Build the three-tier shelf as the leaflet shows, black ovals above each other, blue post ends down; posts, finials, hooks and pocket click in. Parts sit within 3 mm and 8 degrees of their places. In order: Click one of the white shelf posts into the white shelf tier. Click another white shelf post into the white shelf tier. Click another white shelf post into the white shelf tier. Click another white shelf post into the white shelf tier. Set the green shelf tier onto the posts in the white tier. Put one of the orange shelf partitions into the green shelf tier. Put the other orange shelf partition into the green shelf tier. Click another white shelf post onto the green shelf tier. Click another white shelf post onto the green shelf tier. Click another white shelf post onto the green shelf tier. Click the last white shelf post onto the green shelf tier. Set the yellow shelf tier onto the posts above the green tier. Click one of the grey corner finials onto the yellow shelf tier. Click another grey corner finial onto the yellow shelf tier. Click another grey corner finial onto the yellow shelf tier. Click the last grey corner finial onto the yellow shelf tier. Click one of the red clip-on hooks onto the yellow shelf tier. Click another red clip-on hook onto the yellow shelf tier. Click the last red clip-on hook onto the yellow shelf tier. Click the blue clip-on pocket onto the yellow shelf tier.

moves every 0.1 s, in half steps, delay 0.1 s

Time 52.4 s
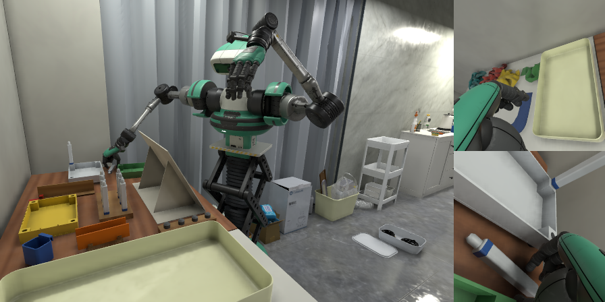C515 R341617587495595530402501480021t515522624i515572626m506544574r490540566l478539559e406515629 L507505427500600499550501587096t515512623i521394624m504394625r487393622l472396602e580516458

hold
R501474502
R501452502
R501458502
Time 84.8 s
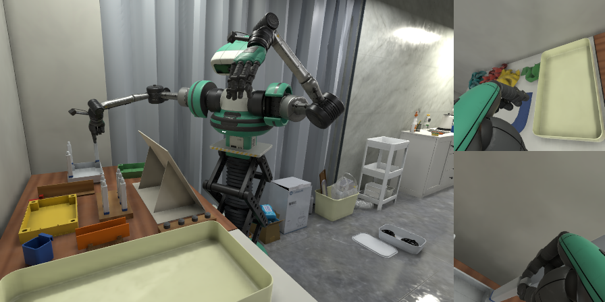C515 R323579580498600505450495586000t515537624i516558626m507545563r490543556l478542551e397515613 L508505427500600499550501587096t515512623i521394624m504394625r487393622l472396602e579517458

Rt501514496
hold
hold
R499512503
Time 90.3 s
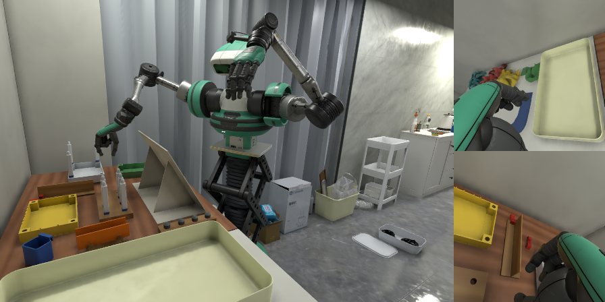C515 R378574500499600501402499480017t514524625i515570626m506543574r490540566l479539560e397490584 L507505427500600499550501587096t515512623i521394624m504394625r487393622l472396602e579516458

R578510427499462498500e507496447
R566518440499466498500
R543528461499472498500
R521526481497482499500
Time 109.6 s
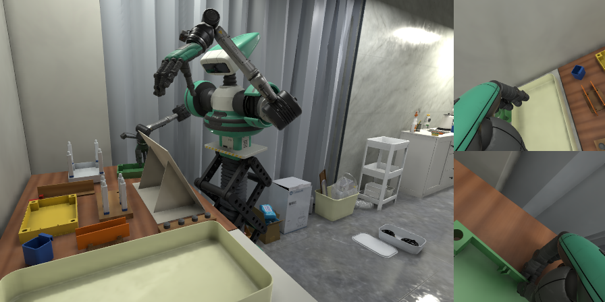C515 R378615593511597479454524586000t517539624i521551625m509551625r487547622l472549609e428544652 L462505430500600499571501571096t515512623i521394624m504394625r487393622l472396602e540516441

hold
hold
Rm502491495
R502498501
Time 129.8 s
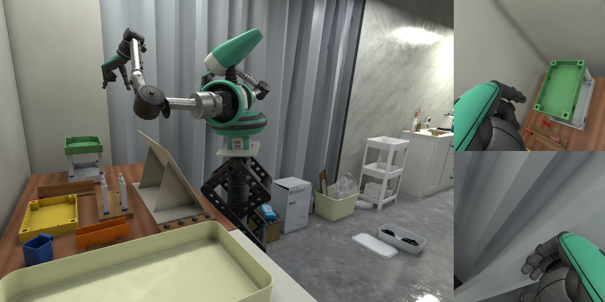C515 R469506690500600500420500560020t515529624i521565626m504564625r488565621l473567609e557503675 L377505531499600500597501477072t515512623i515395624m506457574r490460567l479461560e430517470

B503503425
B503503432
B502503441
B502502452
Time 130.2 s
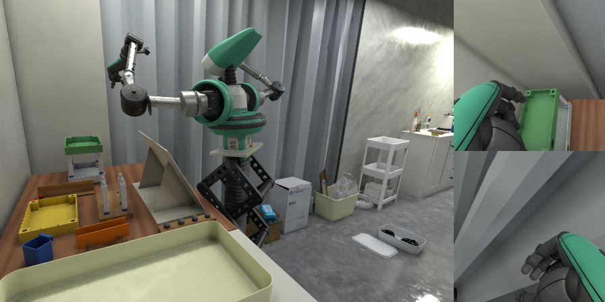C515 R494506696499600500434500575020t515529624i521565626m504564625r488565621l473567609e579503662 L372505559499600500591501458072t515512623i515395624m506457574r490460567l479461560e411517488

B501501465
B501501478
hold
hold
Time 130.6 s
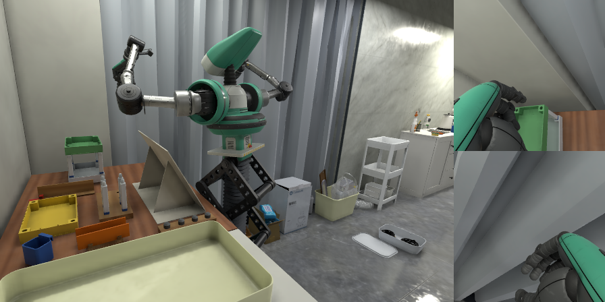C515 R506506696499600500441500581020t515529624i521565626m504564625r488565621l473567609e589503654 L372505571499600500586501450072t515512623i515395624m506457574r490460567l479461560e403517499

hold
hold
hold
hold
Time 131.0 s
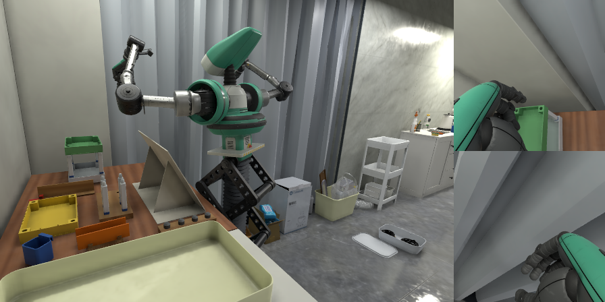C515 R506506696500600500441500581020t515529624i521565626m504564625r488565621l473567609e589503654 L371505571499600500586501450072t515512623i515395624m506457574r490460567l479461560e403517499

hold
hold
hold
hold
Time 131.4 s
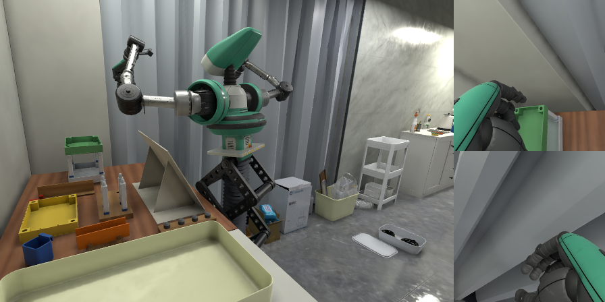C515 R506506696500600500441500581020t515529624i521565626m504564625r488565621l473567609e589503654 L371505571499600500586501450072t515512623i515395624m506457574r490460567l479461560e403517499

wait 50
L505504472501504502500t500496501i500509502e511496460
L509510443501508502500t500491502i500515502e528490417
L509520408501510502500t500489501i500516501e549496381
L506530393504512502500t500487500i500512500
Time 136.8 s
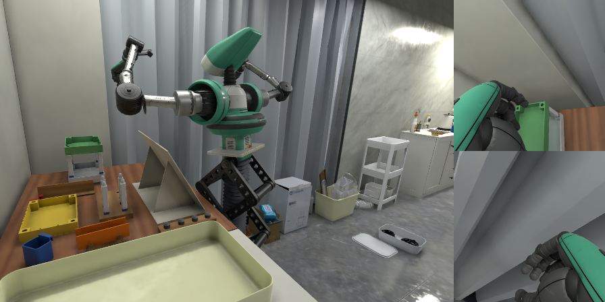C515 R505506697500600500441500581020t515529624i521565626m504564625r488565621l473567609e588503654 L372507564498600500585502447060t515506624i515406626m506457574r490460567l479461560e405516491

L500544385504514502500t500490500i500511500
L494552390501514502500t500489500i500512500
L490558395501514502500t500488500i500512500
L488560399501514502500t500489500i500512500
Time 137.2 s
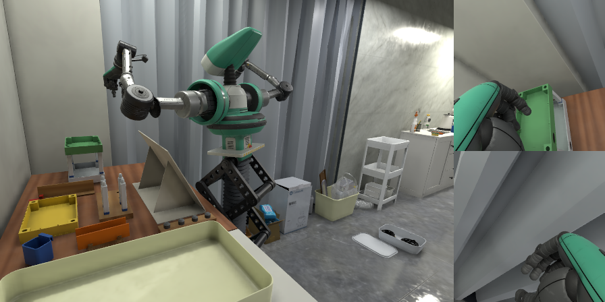C515 R506506696500600500441500581020t515529624i521565626m504564625r488565621l473567609e589503654 L373515544497600502580504440042t515494625i515419626m506457574r490460567l479461560e421517466

L488562399504512502500t500490500i500512500e626456425
L486564400504510502500t500491500i500512500e613460448
L486566400504510502500t500491500i500506500e597472464
L486570400501510502500t500490500i500504500e574486477
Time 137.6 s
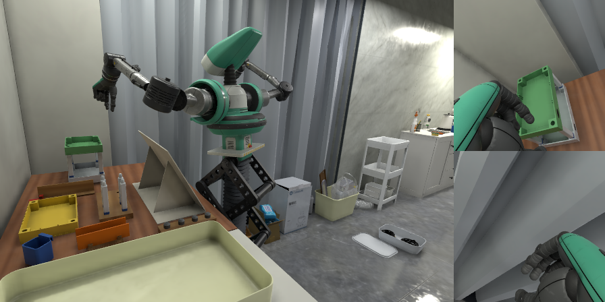C515 R506506696500600500441500581020t515529624i521565626m504564625r488565621l473567609e589503654 L370529522495600504573507432019t515480625i515435626m506457574r490460567l479461560e446509450

L488566399501510502500t500495500i500502500
L492566398501510502500t501490497i502513496m500500499r500500498l500500499
L497564397501510502500t500498500i500501500m500499500r500500499l500500499
L502560398501510502500t500497499i500502499
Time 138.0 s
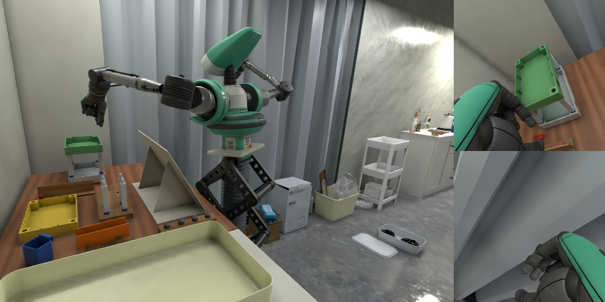C515 R505506696500600500441500581020t515529624i521565626m504564625r488565621l473567609e589503654 L368543501494600506568508427005t516470623i516443624m506457574r490460566l479461559e460507446

L507558398501508502500t501487496i502510496m500500498r500500499l500500499
L510556395501508502500t499500501i499497501m500501500r500500501l500500501
L516554394500508500500t500498500i500501500r500500501
L523550394498508501500t499506503i498490503m500500501
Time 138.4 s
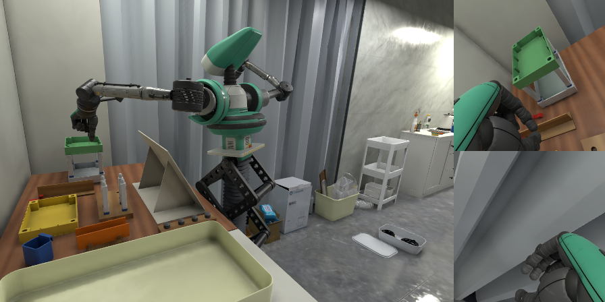C515 R506506696500600500441500581020t515529624i521565626m504564625r488565621l473567609e589503654 L370555481494599508564510424000t516465623i517445624m506457573r490460566l479461559e467509445

L532546395498506501500
L539542395500506500500
L546538398500506500500
L551538399500504500500
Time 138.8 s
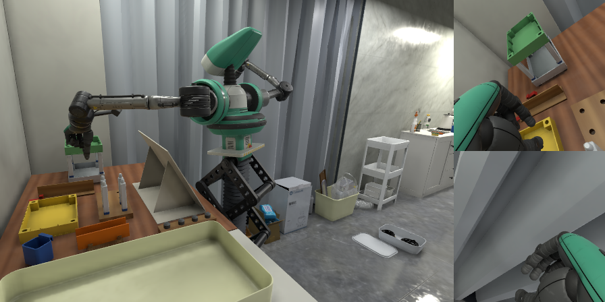C515 R506506696500600500441500581020t515529624i521565626m504564625r488565621l473567609e589503654 L377564459493599509560511421006t515469625i516439625m506456574r490460566l478461560e473513444

L556538402500504500500
L561538406500504500500
L565544411500504500500
L567552417500504500500
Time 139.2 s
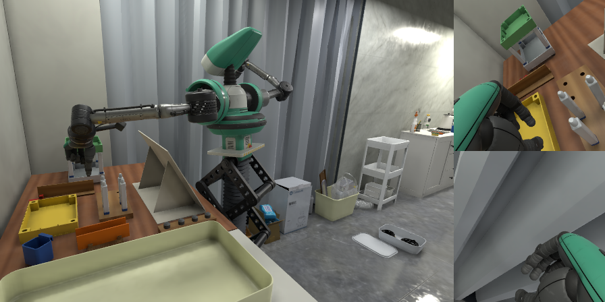C515 R506506696500600500441500581020t515529624i521565626m504564625r488565621l473567609e589503654 L387571442493599509558512419007t515469625i516438625m506456574r490460566l478461560e478516444

L565566428
L558578440
L545592456499502498500
L531596471
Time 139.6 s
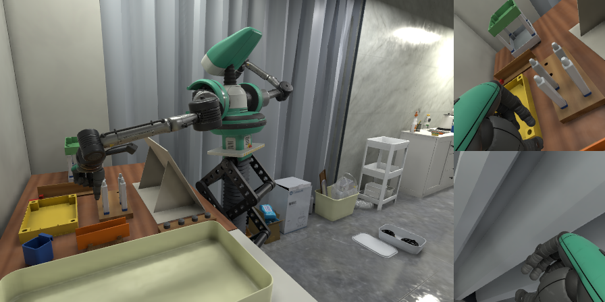C515 R506506696500600500441500581020t515529624i521565626m504564625r488565621l473567609e589503654 L401586426493599510556513418007t515469625i516438625m506456574r490460566l478461560e481522444

L515582487
L507558493
L503530498
hold
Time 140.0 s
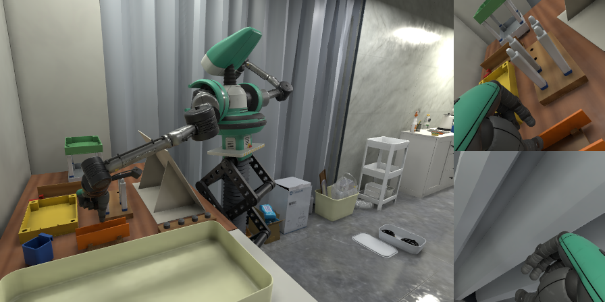C515 R505506696500600500441500581020t515529624i521565626m504564625r488565621l473567609e589503654 L405601423493599510556512418007t515469625i516438625m506456574r490460566l478461560e479529445

hold
L500498500
hold
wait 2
L498498501
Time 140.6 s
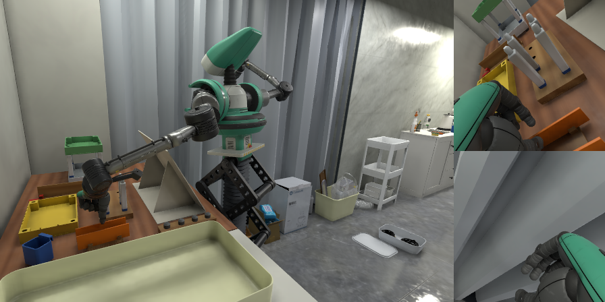C515 R506506696500600500441500581020t515529624i521565626m504564625r488565621l473567609e589503654 L405602423493599510556512418007t515469625i516438625m506456574r490460566l478461560e479529445

hold
hold
hold
L497516502
L495532503500502500500
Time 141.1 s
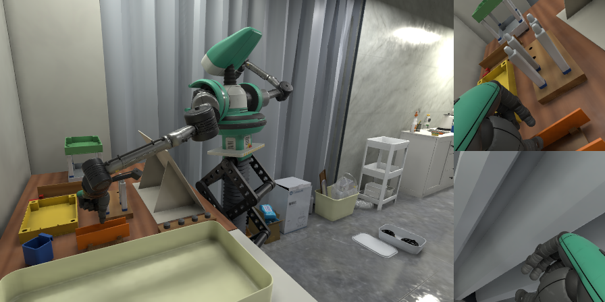C515 R506506696500600500441500581020t515529624i521565626m504564625r488565621l473567609e589503654 L404602423493599510556512418007t515469625i516438625m506456574r490460566l478461560e479529445

L495540503
L497536502
L500524500
hold
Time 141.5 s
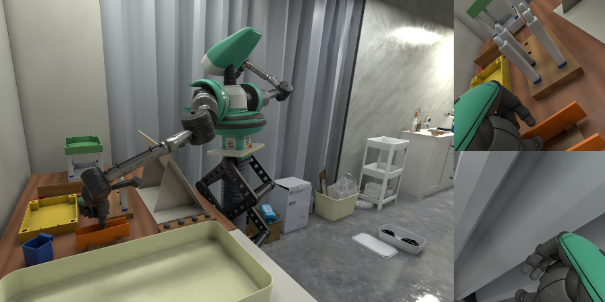C515 R505506696500600500441500581020t515529624i521565626m504564625r488565621l473567609e589503654 L404609424493599510555512417007t515469625i516438625m506456574r490460566l478461560e476533446

hold
Lt500495499i500503500
Lt500493499i500505500
Lt500493500
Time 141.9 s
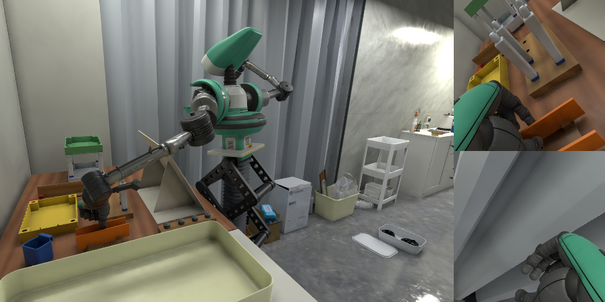C515 R506506696500600500441500581020t515529624i521565626m504564625r488565621l473567609e589503654 L404610424493599510555512417006t515468625i516439625m506456574r490460566l478461560e475534446

Lt500496500i501505500
Lt500496500i501505500
Lt500495500i501505500
Li501505500
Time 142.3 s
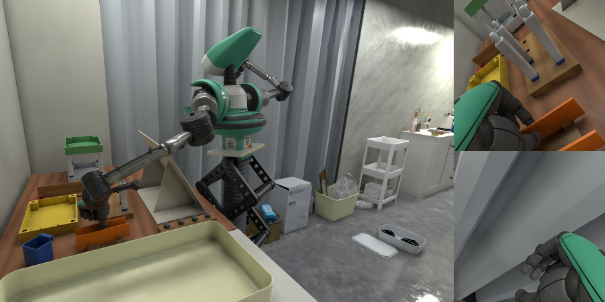C515 R506506696500600500441500581020t515529624i521565626m504564625r488565621l473567609e589503654 L404610424493599510555512417000t515462624i516445626m506456574r490460566l478461560e475534446

Lt500497499i500504499r500500499
Lt501494497i501509496m500500497r500500497l500500498
Lt501492496i501509496l501500497
Lt501489496i501505497m500500497r500500497
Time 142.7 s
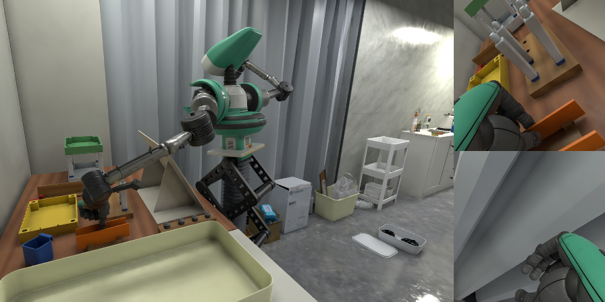C515 R506506696500600500441500581020t515529624i521565626m504564625r488565621l473567609e589503654 L404610424493599510555512417000t515462625i517448626m506456573r490460565l478461559e475534446

Lt501490496i501503498m500500497r500500497l501499497
Li501503498m500500497r500500497
L500494500
L500486500i500503498m500500497r500500497l500500498
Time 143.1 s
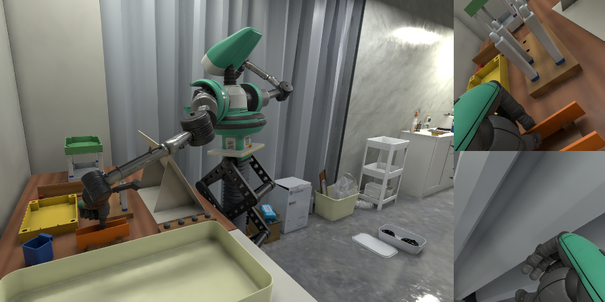C515 R506506696500600500441500581020t515529624i521565626m504564625r488565621l473567609e589503654 L404610424493599510555512417000t515463624i517450625m506456569r490460561l479460555e475534446

L501476502
L500472503
L496454505t501489497m500500497r500499498l500499498
Re498500501 L491430508e517464496
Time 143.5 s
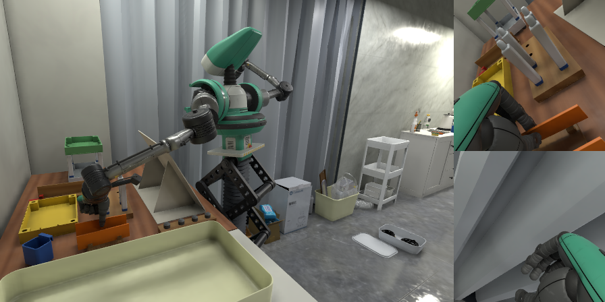C515 R506506696500600500441500581020t515529624i521565626m504564625r488565621l473567609e589503654 L404605424493599510555512417000t515463624i517450625m506456566r491460559l479460554e477532445

L487408519e521454495
L478400532m500499498r499499499l500499499e519454496
L469400543e513460498
L460406555503502500500e504466499
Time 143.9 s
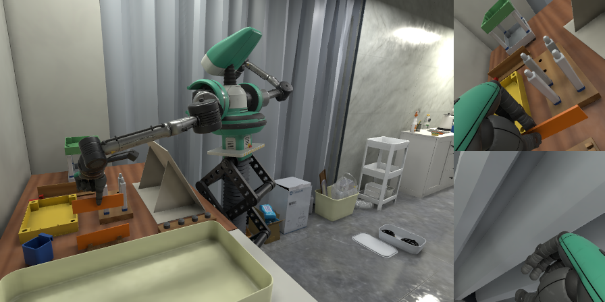C515 R506506696500600500441500581020t515529624i521565626m504564625r488565621l473567609e589503654 L400587429493599509555511417000t515463625i517450625m506456563r490459557l478459552e481524445

L454416564i501502498r500499499l500500499e497472500
L449424570e486474498
L447432574
L446436579
